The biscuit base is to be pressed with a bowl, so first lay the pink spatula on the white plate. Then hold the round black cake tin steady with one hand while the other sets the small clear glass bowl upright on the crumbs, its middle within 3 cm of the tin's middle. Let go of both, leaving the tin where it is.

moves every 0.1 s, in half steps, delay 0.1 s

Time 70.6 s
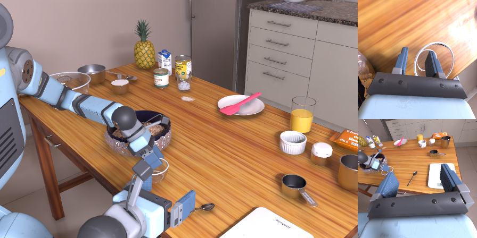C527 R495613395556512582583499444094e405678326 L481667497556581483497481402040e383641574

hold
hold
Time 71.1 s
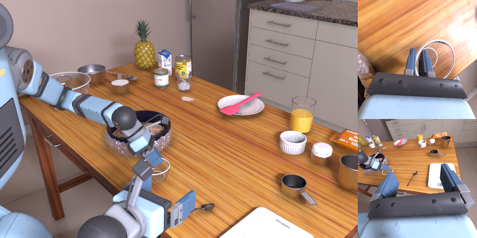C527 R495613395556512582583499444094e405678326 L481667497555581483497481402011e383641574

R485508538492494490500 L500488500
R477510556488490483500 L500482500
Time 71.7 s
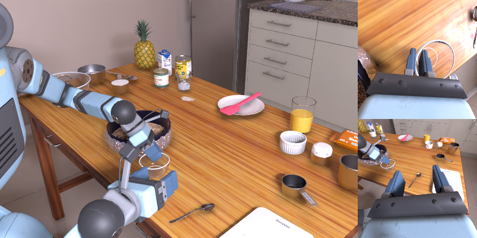C527 R488616412550512586586478453063e406678329 L481661497556581483497481402011e386639576

R464518586483484476500 L497430514500490500500e518478512
R464518586481484475500 L491432529500490500500e503464521
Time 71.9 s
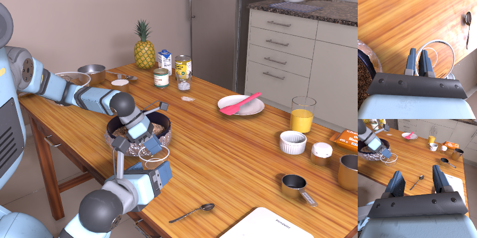C527 R485618421546514588586467461063e407678331 L481653498556581484499482402011e387637576

R466516586482484473500 L484440542500490500500e482454527
R463516588484484474500 L479456555500490500500e457456525
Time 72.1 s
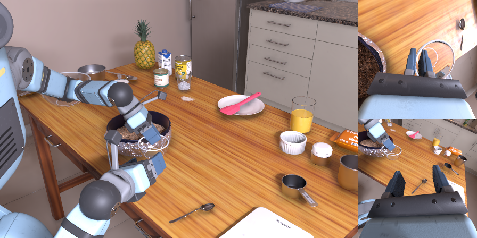C527 R481620431542516590584456468063e409677334 L480646501557581487503482402011e388633579

R464518586483484476500 L476472566500490500500e433472515
R464518586483484476500 L473488572500488500500e418498497
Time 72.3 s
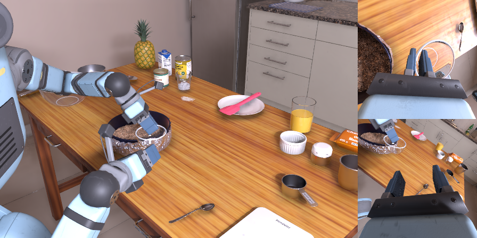C527 R477622441538517591581446477063e412677337 L477640507557581489507482402011e384628582

R466518586481484475500 L473496574500488500500e414518482
R466518586481484475500 L472500576500488500500e414526474
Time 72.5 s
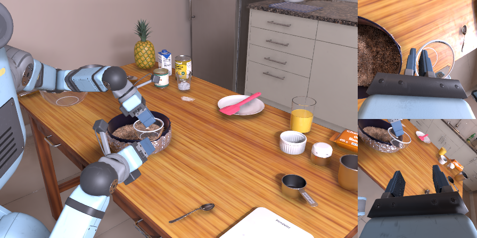C527 R473624450534520592576437485063e415676341 L474639515557581491511481402011e374628582

R466518584483484476500 L472502576500488500500e419526469
R464518584483484476500 L470502575500490500500e424522466
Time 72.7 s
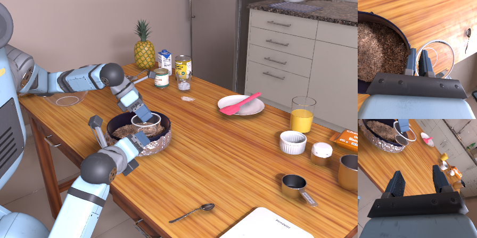C527 R469626460531524592570429495063e419674345 L471639523558581493515481403011e365631579

R464518584483484476500 L472502576502490500500e432520466
R466520584483484476500 L473504574502488500500
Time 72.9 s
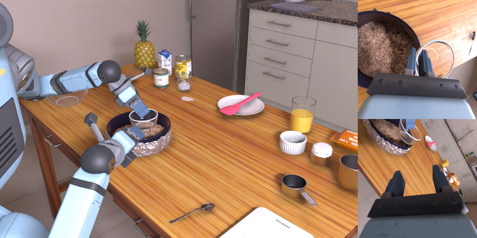C527 R465628470528527592563422504063e422672350 L468638531558581495519481404011e356633575

R466520584481484475500 L473504572500488500500
R466520584481484475500e530474558 L475506564500490500500
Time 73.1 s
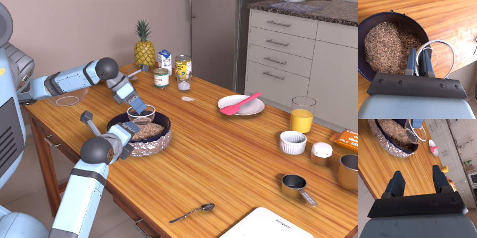C527 R461630479525530592554417513063e426670355 L465639540558582498523482404011e349635572

R466520584483484476500 L479506557500492500500
R470524583483484476500 L483510545500492500500
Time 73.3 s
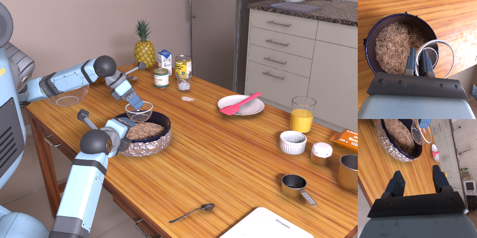C527 R457633489522535591545413522063e429667362 L462639547558582500527481405011e344636569

R473528582483484476500e544452551 L488512536500494500500
R478536577483486476500e556440542 L490516524500496500500
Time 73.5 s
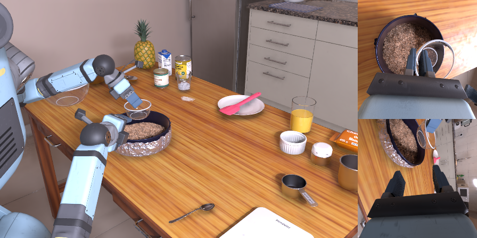C527 R454635499520538590535411530063e432663368 L460640552558582502529481406010e341637567

R485542566485486478500e564430533 L495518513500496500500
R495542548488488483500e550442524 L499514506
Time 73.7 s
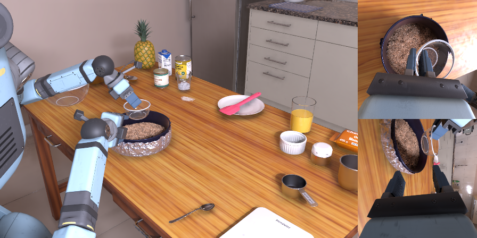C527 R451639508519542589524410538063e438656374 L459642555558582503531481407010e338637565

R503536530491492488500e533458516 L500510500500498500500
R504520511e519476506
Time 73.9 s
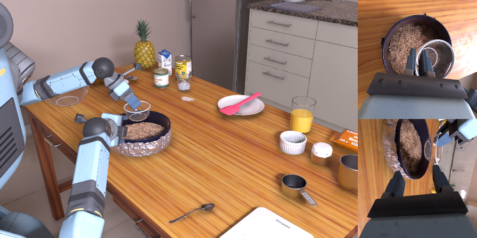C527 R450644514518545587515411543063e444650377 L459644556558582503532481407010e338638564

hold
R498500500500500500500
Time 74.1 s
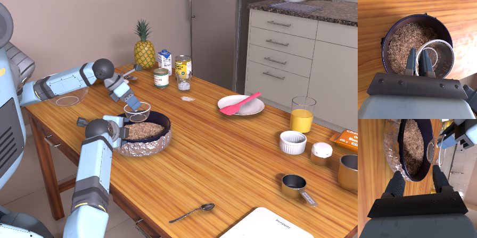C527 R451647515518547586512412545063e446647377 L459645556558582504533481407010e338638564

hold
R500500500
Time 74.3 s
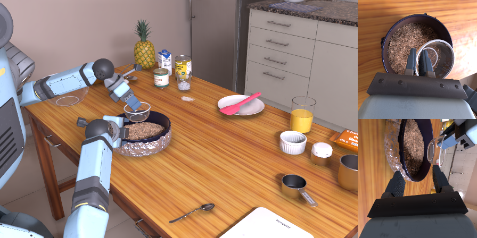C527 R451647515518547586512412545063e446647377 L459644556558582504533481407010e338638564

hold
Re519478496
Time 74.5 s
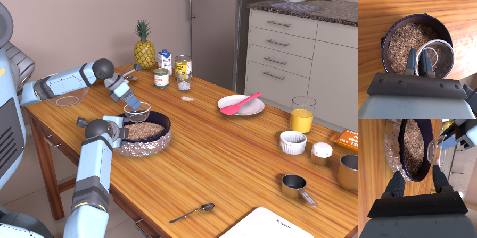C527 R451647515518547586512412545063e446647377 L459644556558582504532481407010e338638564

R500498500e538458495
Re540450495
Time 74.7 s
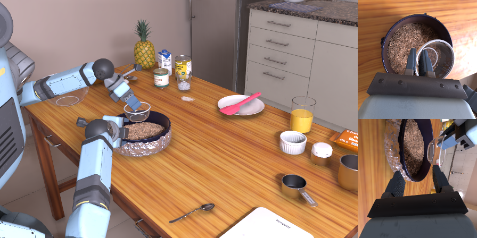C527 R451646515518547587512412545063e448645377 L459644556558582504532481407010e338638564

Re538450496
R500500500e535448498
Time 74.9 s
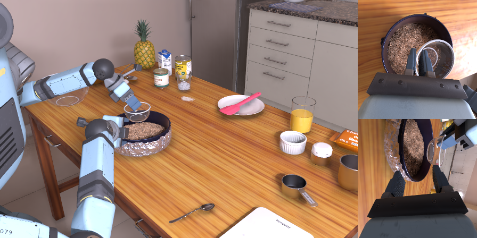C527 R451646515518547586512412545063e452640376 L459644556558582504532481407010e338638564

R501512504e520466503
R504526509
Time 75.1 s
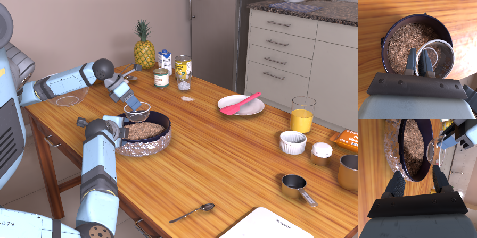C527 R451647515518547587512412545063e456634376 L459644556558582504532481407010e338638564

R505538513
R507548516
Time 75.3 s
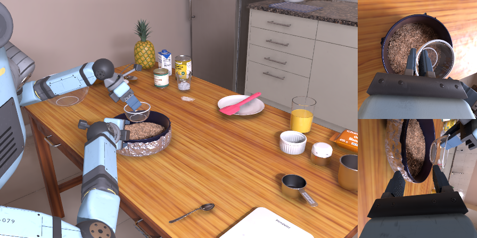C527 R451650516518547586512412545063e457633377 L459644556558582504532481407010e338638564

R509546516
R507540514
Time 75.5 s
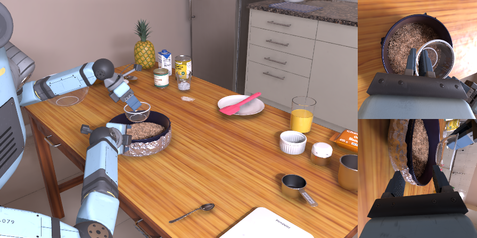C527 R452656518518547586513412545063e455635378 L459644556558582504532481407010e338638564

R504532511
R503520507e502494509
